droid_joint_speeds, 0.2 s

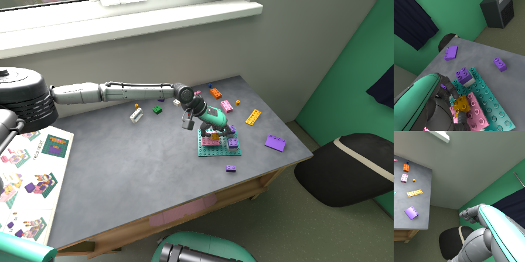R joints 65 110 -19 130 103 -76 32, 396 -339 377, 0 0 -100, 100 0 0, 96, tips 15 -12 123, 21 106 124, 4 106 125, -13 107 122, -28 104 102. L joints 94 39 -104 93 104 -39 -35, 515 41 36, -2 0 -100, -21 98 1, 16, tips 17 -25 107, 17 -67 108, 7 -45 63, -10 -43 56, -22 -42 51. Torso joints 172. Base. Head 12 40. Camera 175 18 507, 59 16 -79, 20 -98 -5

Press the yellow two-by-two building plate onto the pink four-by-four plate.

[0.00, 0.00, 0.00, 0.00, 0.00, 0.00, 0.00, 0.00, 0.000, 0.000, 0.000, 0.000, 0.000, 0.000, 0.000, 0.000, 0.000, 0.000, 0.000, 0.000, 0.000, 0.000, 0.000, 0.00, 0.00, 0.00, -0.01, 0.00, 0.00, 0.00, 0.99, 0.000, 0.000, 0.000, 0.000, 0.000, 0.000, 0.000, 0.000, 0.000, 0.000, 0.000, 0.000, 0.000, 0.000, 0.000, 0.000, 0.000, 0.000, 0.00, 0.00, 0.00]
